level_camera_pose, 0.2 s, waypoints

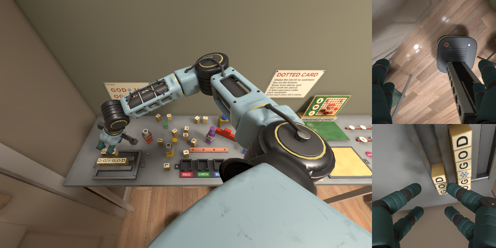R -303 499 313, -45 89 11, -27 -1 -96, 32, tips 19 -24 131, 19 24 131, -19 23 131, -19 -23 131. L -344 299 -101, 0 100 0, 70 0 71, 112, tips 19 66 131, 19 -66 131, -19 -66 131, -19 66 131. Base. Head -46 50. Camera 595, 0 77 64, 100 0 0
R424625328455589511473499404032t500500500i500500500m500500500r500500500 L414575225500600500570500571112t500500500i500500500m500500500r500500500 B500500500 E500500

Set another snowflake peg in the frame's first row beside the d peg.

R444609330464592515459499409031i500499500
